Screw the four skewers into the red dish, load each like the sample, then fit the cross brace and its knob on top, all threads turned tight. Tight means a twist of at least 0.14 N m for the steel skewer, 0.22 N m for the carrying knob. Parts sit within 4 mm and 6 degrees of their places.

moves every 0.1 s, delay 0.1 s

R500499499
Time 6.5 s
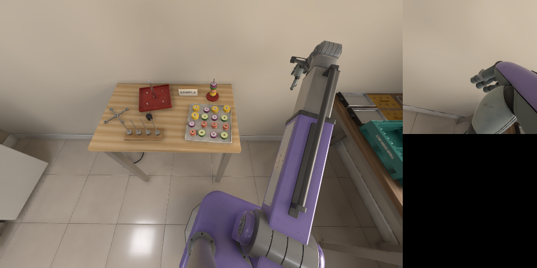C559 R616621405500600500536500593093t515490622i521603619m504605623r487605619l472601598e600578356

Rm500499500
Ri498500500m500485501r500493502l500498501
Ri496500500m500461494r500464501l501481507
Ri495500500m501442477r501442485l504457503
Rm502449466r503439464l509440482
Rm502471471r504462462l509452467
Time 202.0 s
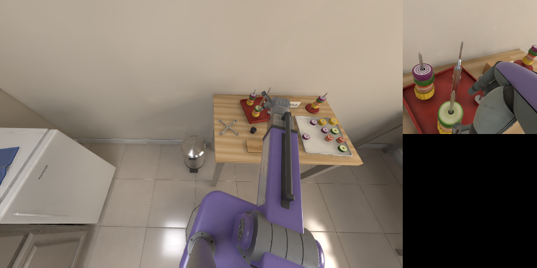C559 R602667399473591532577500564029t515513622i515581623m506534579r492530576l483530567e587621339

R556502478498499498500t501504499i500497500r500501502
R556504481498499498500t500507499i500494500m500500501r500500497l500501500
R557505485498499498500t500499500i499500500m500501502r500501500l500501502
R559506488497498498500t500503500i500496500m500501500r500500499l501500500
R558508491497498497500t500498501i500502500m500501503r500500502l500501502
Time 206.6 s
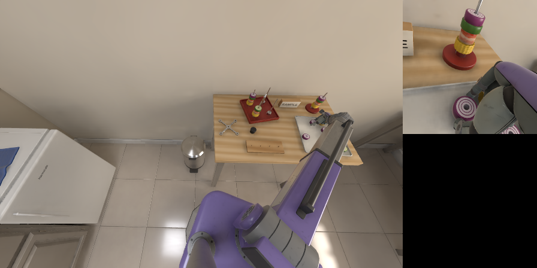C559 R687695394480596520572500570017t515519622i515569623m507533578r492529571l483531562e662643345

R499483499
R492472500
R479465502
R464464504
R454465506
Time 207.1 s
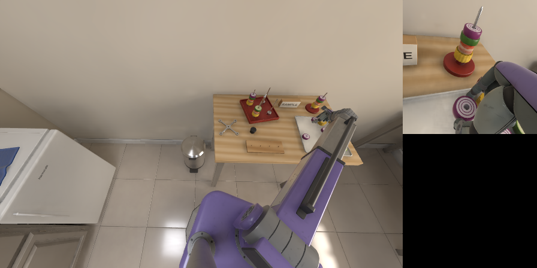C559 R682685395480596520572500570016t515519622i515569623m507533577r492529570l483531562e655633345

R448469506
R445470507500500500500
R445473507
R444474507
R444476507
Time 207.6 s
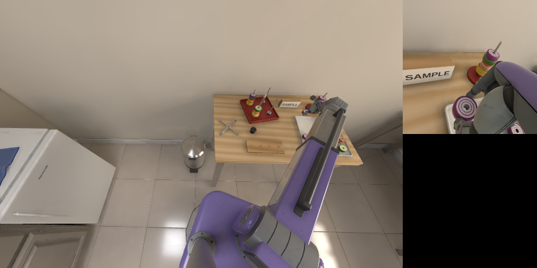C559 R654669398481596520572500569016t515519622i515569623m507533577r492529570l483531562e631621346

R443476507
R443477507
R443478507
R443479507
R442480507
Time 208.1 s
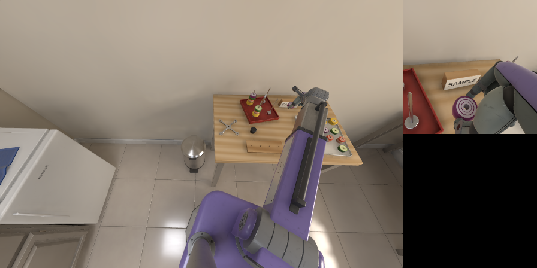C559 R626658402481596520572500569016t515519622i515569623m507533577r492529570l483531562e606612348

R441481508
R441483508
R444486507
R450491506
R460498504
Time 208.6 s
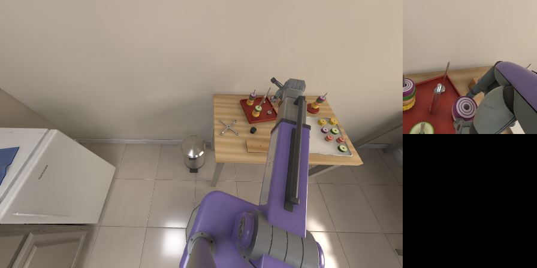C559 R598651406481596520572500569016t515519622i515569623m507533577r492529570l483531562e583606350

R473506503
R486509501
hold
hold
hold
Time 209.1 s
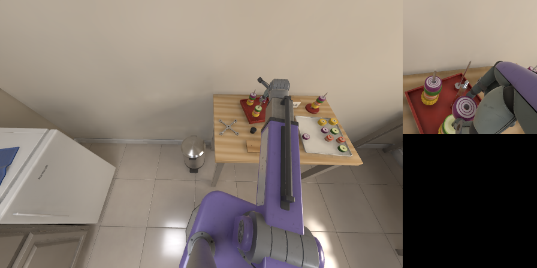C559 R591654407481596520572500570016t515519622i515569623m507533577r492529570l483531562e577608350

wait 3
R501499498
hold
R501499499
Rt501507498m500500499r500500498
hold
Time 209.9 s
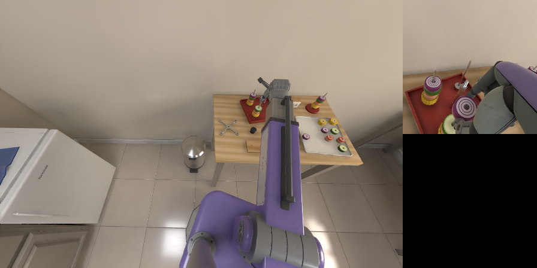C559 R591654407481596520572500570016t515520622i515570623m507533576r492529570l483531562e577608350

R501500499
R501502499
R500504499
R500508499
R500512498
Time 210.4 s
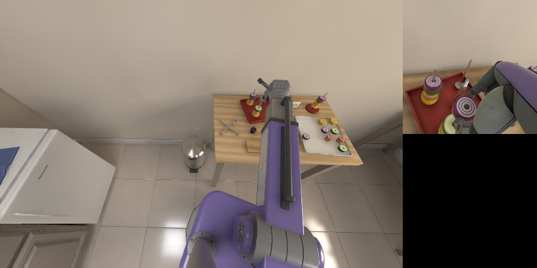C559 R591656407481596520572500570016t515520621i515570623m507533576r492529570l483531562e577609350

R501517498
R501521499
R501524499
R500525499
R500521499
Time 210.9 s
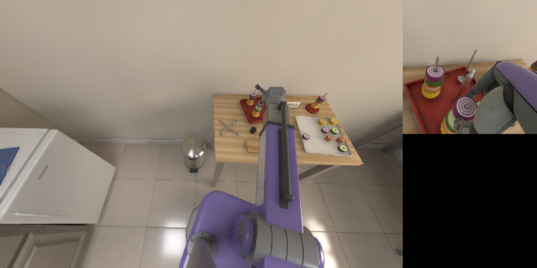C559 R591666407481596520572500570016t515520621i515570623m507533576r492529570l483531562e577618350

R500515499
R501507499
hold
hold
hold
Rt500503500i500497500r500500499l501500500
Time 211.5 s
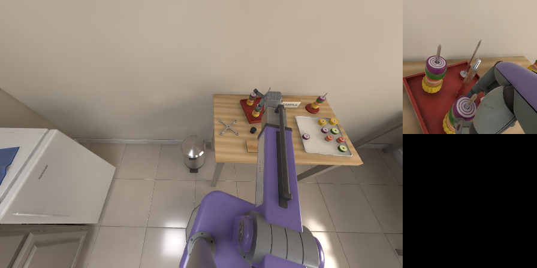C559 R591671407481596520572500570016t515520621i515570623m507533576r492529570l483531562e577622350

R500498499t500501500i500501500r500500501l500500501
R500497499t500499500r499500500l500500501
Rt500499500r500500499l500500501
R500498498t500499500i500501500r500500499l500500499
R499497497t500499500
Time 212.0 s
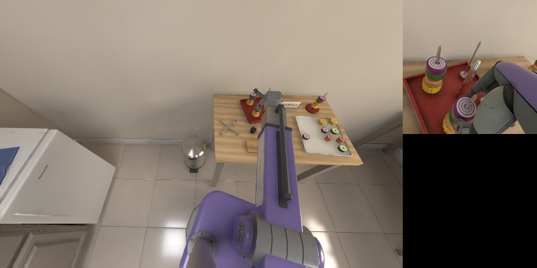C559 R591670407481596520572500570019t515518622i515572623m507533576r492529570l483530561e577621350

R501489495t500495500i500505500m500500501r500500501l500500501
R507482492t500496500i500507500m500501504r500501503l500500504
R522482486t500498500m500502507r499502505l500500505
R536487480501500501500t500501500m500502507r499502505l500500504
R548494476m500502507l500501502
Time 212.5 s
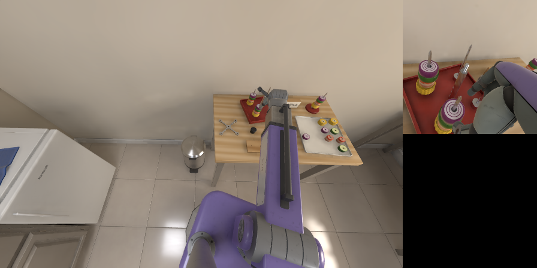C559 R598664402480596520572500570026t515515622i515579623m507534582r491531575l482530566e583617346

R555499476502500502500t500498500i500503500m500501503r500501503l500501502
R558503479502500502500m500501503l500501502
R559505481502500502500l500501504
R558506484502500501500
R559508486502500501500m499501501
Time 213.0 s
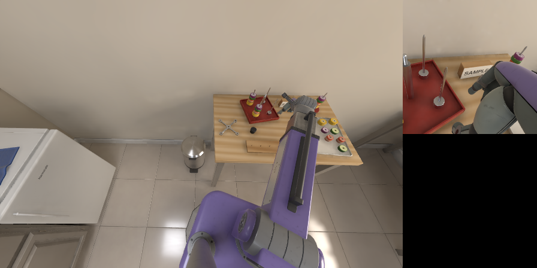C559 R625666393477594523571500570030t515513622i515581623m507536587r491532578l482532570e607618337

R559509489502500502500l500501501
R560509491502501502500
R561510493502501502500
R560511495502500501500
R560512497502500501500
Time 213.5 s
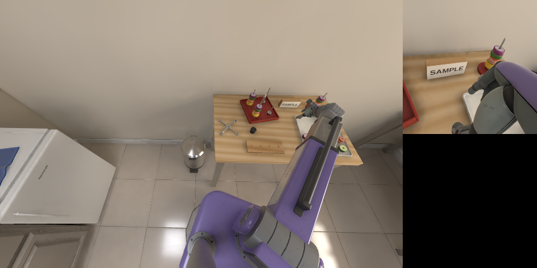C559 R657671389473593527571500570030t515513622i516582623m506536587r491532578l482532570e634624335

R559512499503500502500
R558512501
R558513503502501501500
R558515505502501501500
R557517506502501501500
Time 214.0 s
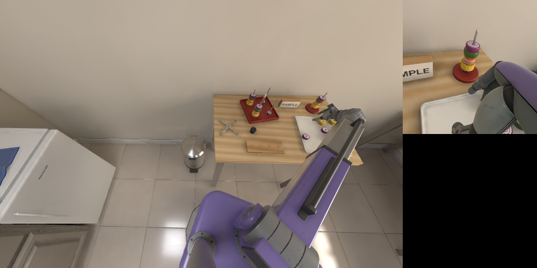C559 R683678391471591530572500570030t515513622i516582623m506536587r491532578l482532570e662631337

R550517506502500501500
R541518505
R527518503
R514517502
R504510500
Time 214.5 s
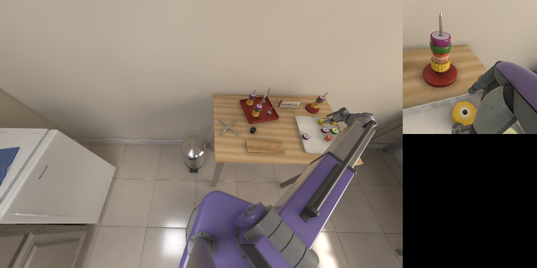C559 R701687393469590531571500570030t515513622i516582623m506536587r491532578l482532570e679639341

hold
R499499499
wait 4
R498498500
hold
hold
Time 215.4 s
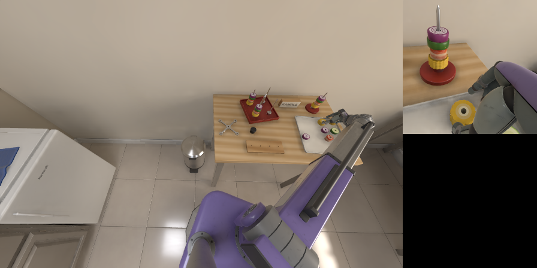C559 R701688393470590531572500570030t515513622i516582623m506536587r491532578l482532570e679640341

hold
R499506499
R499512499t500501500i500499500
R499515499t500503500i500497500m500500499
R500512499t500506500i500494500m501498496r500499496l501499497
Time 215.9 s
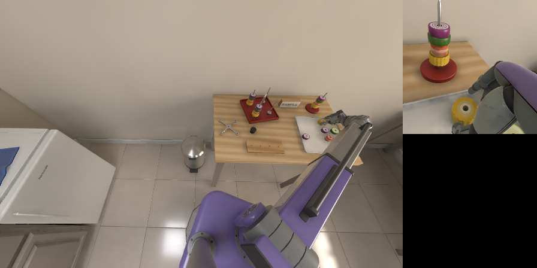C559 R701692393470590531572500570029t515514622i516581623m506536587r491532578l482532570e679644341

R500506499t500499500i499501500m501500500r500499500l500500501
Rt500503500i500497500m500500499r500499499l501500500
Rt500498500i500502500m500501502r500500501l500501502
Rt500501500i500499500
Rt500502500i500499500
Rt500504500
hold
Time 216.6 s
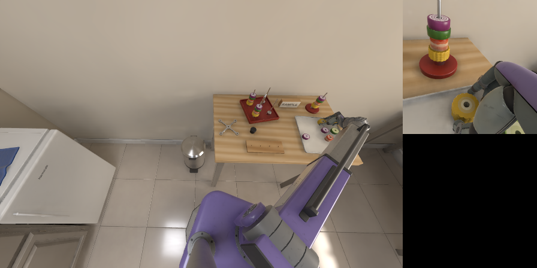C559 R701694393470590531572500570024t515518622i515578623m507536587r491531578l482532570e679645341

hold
Rt500499500i500502500
Rt500503499i500497500m500499497r500499497l501500498
Rm500498496r500499496l501499496
Rt500504499i500496500m500498496r500499496
Rm500498496r500499496l501499496
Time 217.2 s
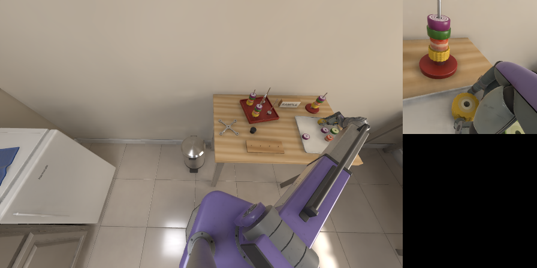C559 R701694393470590531572500570021t515520621i515577623m507534583r492530574l482531566e679645341

Rm500498496r500499496l501500496
Rm500499496r500499496
Rm500499496r500499496l501500498
R499498500m500500497r500500496
R499490500m500500497l501500499
R498480500
R489469501r500500498
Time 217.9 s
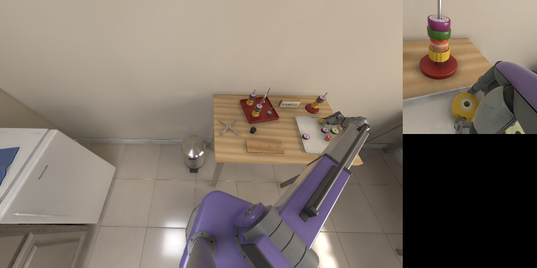C559 R701692393470590531572500570020t515520621i515577623m507533576r492529569l483531561e679643341

R478464503
R464464506
R457465508
R452469509
R451470510t501503500
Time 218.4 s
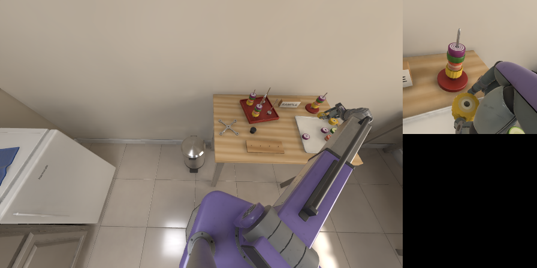C559 R687676396470590531572500570020t515520621i515577623m507533576r492529569l483531561e663628342

R450473510
R449473510501500501500
R448475510i500496500
R448476510
R448477510
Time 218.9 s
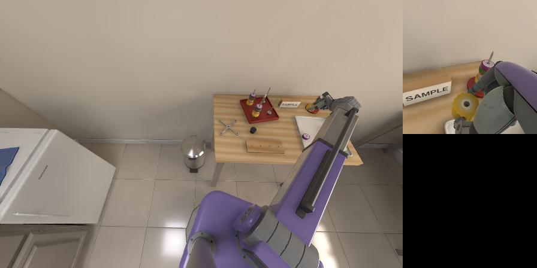C559 R662663401470590532572500570020t515520622i515577623m507533576r492529569l483531561e640618345

R448478510
R448478510
R447480510
R447482510
R448485510
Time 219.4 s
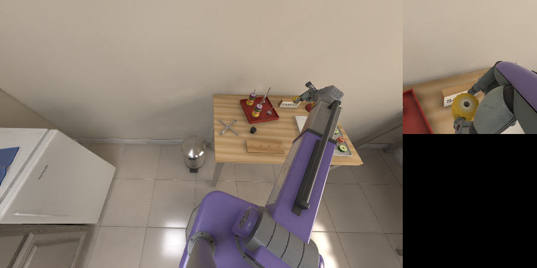C559 R636653407470590532572500569020t515520622i515577623m507533576r492529569l483531561e618610348

R452489509
R459494508
R472502505
R483508502
R493507500
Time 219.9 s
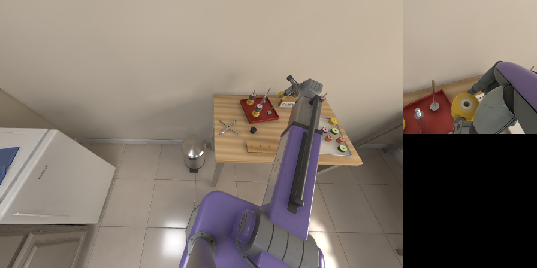C559 R617651411470590532572500570020t515520622i515577623m507533576r492529569l483531561e603609350

hold
hold
Rt499504500
hold
hold
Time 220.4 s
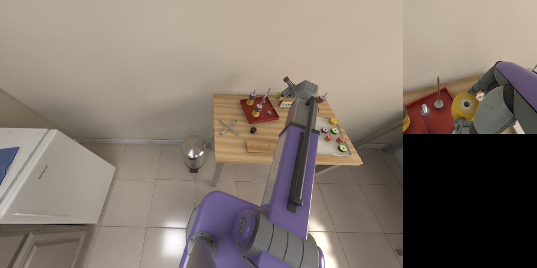C559 R616652411469590532572500570020t515520622i515577623m507533576r492529569l483531561e602610350

hold
R501499499
hold
R501499498
hold
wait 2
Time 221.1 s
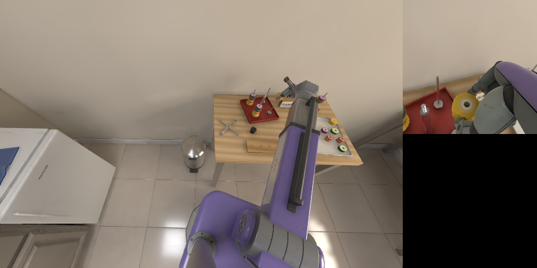C559 R616652411469590532572500570020t514520622i515577623m507533576r492529569l483531561e603610350

R501501500t501504499
R501504500
R501509499
R500514498
R500521499
R500528499
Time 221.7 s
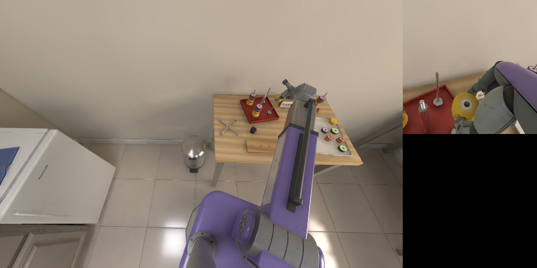C559 R616660411469590532572500570020t515520622i515577623m507533576r492529569l483531561e603615350

R500539499
R500547499
R500549499
R500543499
R501533499
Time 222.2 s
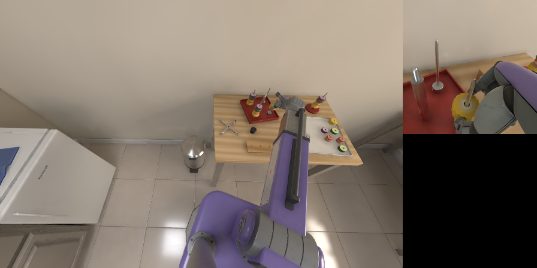C559 R616680411469590532572500570020t515520622i515577623m507533576r492529569l483531561e603633351

R501523499
R500512498
hold
R500499499
hold
hold
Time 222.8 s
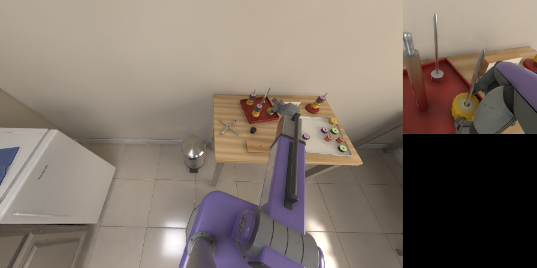C559 R616686411469590532572500570019t515520622i515577623m507533576r492529569l483531561e603638351

Rt500502500i500498500r500500499
R500498499t500501500i500499500r499500500
R500497499t500499500i500501500r499500500
R500496499r500500499
R502489497t500499500i500501500r500500499
R506482494t500499500i500501500
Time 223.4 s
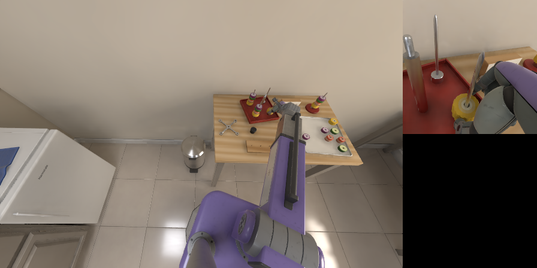C559 R616684410469590532572500570022t515519622i515579623m507533576r492529569l483531561e603637351

R518479486t500498500m500500501r500500501l500500501
R530481479t500495500i500502500m500501504r500501503l500500502
R542486473i500503500m500502507r500502505l499501504
R546489471t501501500i500504500m499503510r499502508l499501509
R549493470i500499500
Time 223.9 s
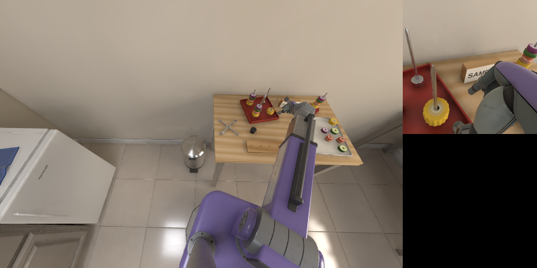C559 R631677401469590532572500570028t515515622i515582623m507535582r492531574l482532565e616630342

R548496470
R549498470t500501500
R549499470i500498500
R549500471i500498500
R549501471
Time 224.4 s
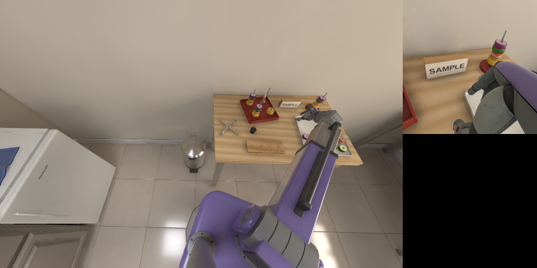C559 R658676386469590532572500570024t515518622i516579623m506536586r491531579l482532570e636630331

R548503471i500498500
R549504470t500502500m500500499r500500498l501500500
R548505471t500499500i500502500m500501500r500500499l500501501
R549506471t499500500i500499500
R548508471t500502500m501500500l501500500
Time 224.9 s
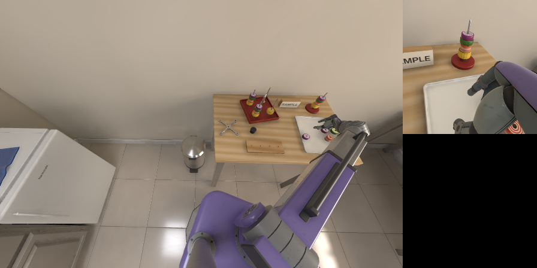C559 R679678373469590532572500570025t515518622i516579623m506536586r491532578l482532570e657632320

R546510472t500501500i499502500m500500501l501500501
R540513476t500499500i499500500
R533515480t500503499m500499500l501500500
R521516487t500506499i500495500m500498496r500499496l501500497
R510515493l501499496
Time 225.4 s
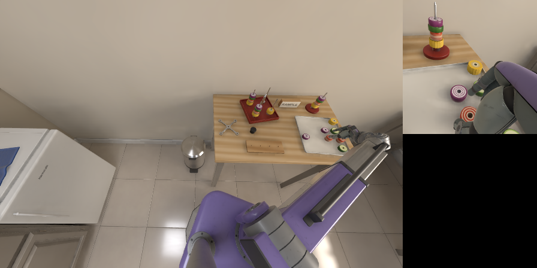C559 R698685363469589532572500570020t515521621i515577623m506535586r491531578l482532569e674638312

R503510498m500498496r500499496l501499496
Rt500498501m500501503r500500502l500501502
Rt500494501i500503500m500501503l500501502
R499499499
Ri500502500m500501501l500501502
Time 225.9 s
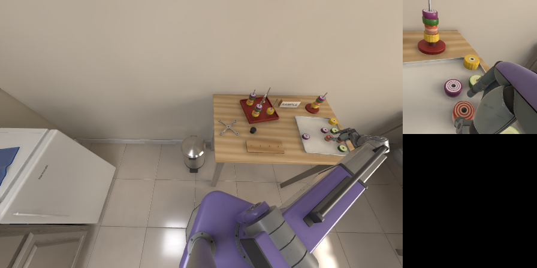C559 R698688362469590532572500570022t515519622i515577623m506535586r491531578l482532568e675640312

Rm500501501l500500502
Rl500500502
R498499500
hold
hold
hold
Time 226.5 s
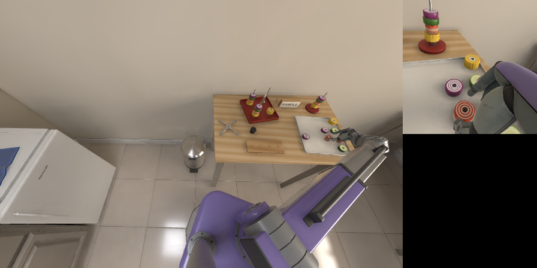C559 R698688362469590532572500570023t515518622i515577623m506536587r491531578l482532570e674640312

R500504500
R500509500t500502500i500504500
R500511500i500501500
R499510500
R499506500i499500500
hold
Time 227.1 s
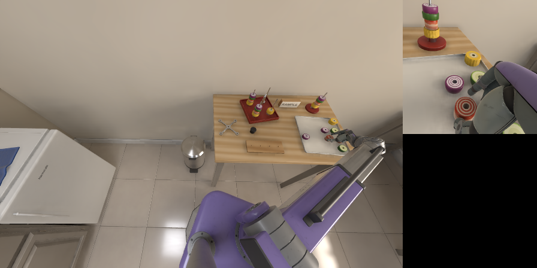C559 R698693362469590532572500570022t515520622i515579623m506536587r491531578l482532570e675644312

hold
Rt500502500i500501500
Rt500504500
Rt500504500
Rt500504500
Rt500504500i500505500
Rt500504500
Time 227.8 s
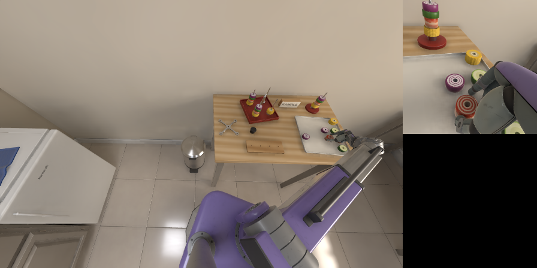C559 R698693362469590532572500570018t515525622i515580623m506536587r491531578l482532570e675644312

Rt500504500
Rt500504500
Rt500504500
Rt500504500
hold
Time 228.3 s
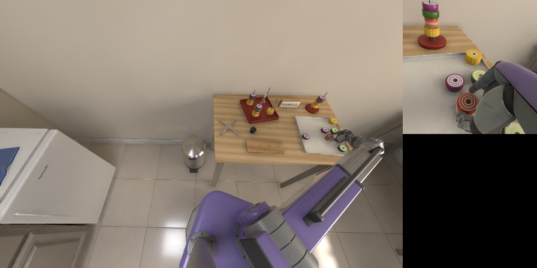C559 R698693362469590532572500570015t515531622i515585623m506536587r491531578l482532570e675644312

Rt499503500
Rt499503500
Rt500503500
Rt500503500
hold
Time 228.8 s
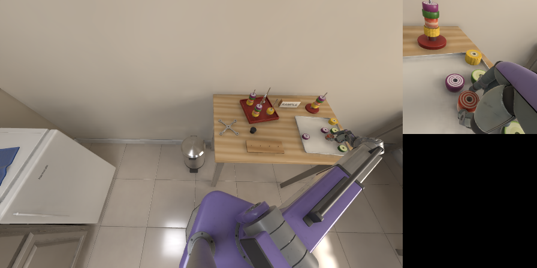C559 R698693362469590532572500570010t515536622i515585623m506536587r491531578l482532570e675644312

Rt500503500
Rt500498499
Rt500502498i500494500m500500498r500500498l500500499
Rt501504498i501493501m500498496r500499496l501499497
Rm500498496l501499496
Rt501506498m500498496r500499496l502499496
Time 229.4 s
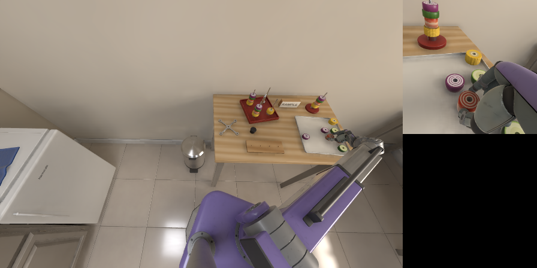C559 R698693362469590532572500570008t515536621i516582623m506535584r491530576l482531567e675644312

Ri500495500m500498496r500499496l501500496
Rm500499496r500499496l501500497
Rm500499496r500499496l501500498
hold
R500493499t500504499m500500497r500500496l500500499
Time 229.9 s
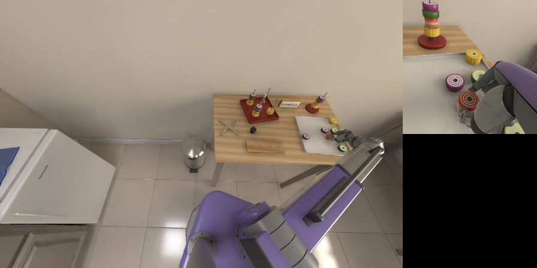C559 R698693362469590532572500570005t515537621i515582623m506533578r492529571l483531562e675644312

R500483499
R493473503
R481466509
R468464517
R459465522
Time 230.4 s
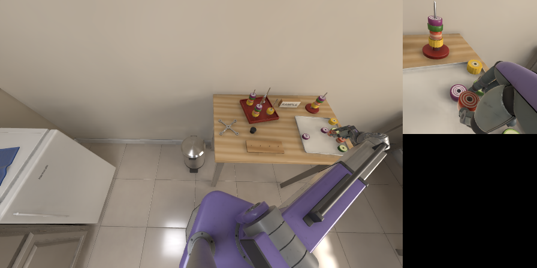C559 R692680366469590532572500570005t515537621i515581623m506533576r492529569l483531561e669634315

R454468525
R452471526
R451473527
R451474527
R450475527
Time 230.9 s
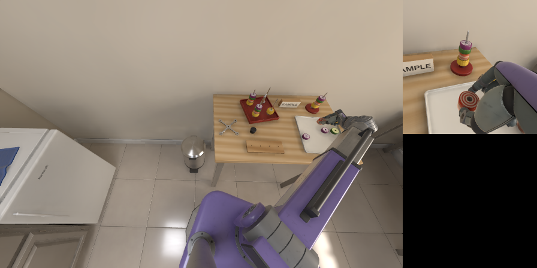C559 R667665380470590532572500570005t515537621i515581623m506533576r492529569l483531561e648622324

R450476527
R450477527
R450478527
R450479527
R449480528
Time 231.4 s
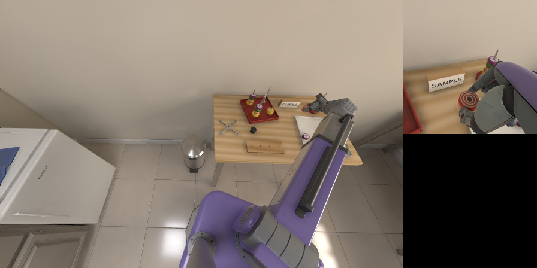C559 R642655393470590532572500570005t515537621i515581623m506533576r492529569l483531561e626613335

R449482528
R449483528
R451487527
R456491524t502504499r500500498
R465498519
